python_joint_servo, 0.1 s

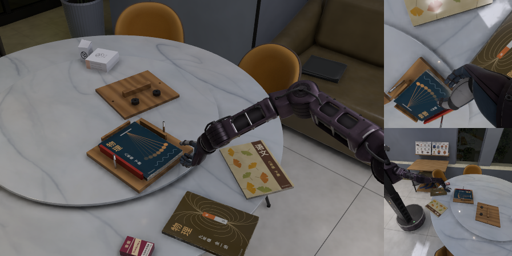R joints 31 93 -60 79 60 -45 -107, 356 -691 117, 42 -86 -30, -13 27 -95, 34, tips 13 16 105, 18 63 106, 3 63 105, -11 63 102, -23 65 92. Torso joints 658. Base. Camera 797 194 1020, -36 -68 -63, -89 46 2
arm.servo_j([0.548, 1.616, -1.044, 1.379, 1.041, -0.777, -1.869])
arm.gripper.move(0.034)
arm.move_thumb(0.013, 0.016, 0.105)
arm.move_index(0.018, 0.063, 0.106)
arm.move_middle(0.003, 0.063, 0.105)
arm.move_ring(-0.011, 0.063, 0.102)
arm.move_little(-0.023, 0.065, 0.092)
torso.move(0.658)
base.move(0.000, 0.000, 0.000)

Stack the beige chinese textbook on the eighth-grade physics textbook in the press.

arm.servo_j([0.547, 1.651, -1.043, 1.435, 1.032, -0.790, -1.835])
arm.move_thumb(0.013, 0.015, 0.104)
arm.move_ring(-0.011, 0.064, 0.102)
arm.move_little(-0.024, 0.066, 0.092)
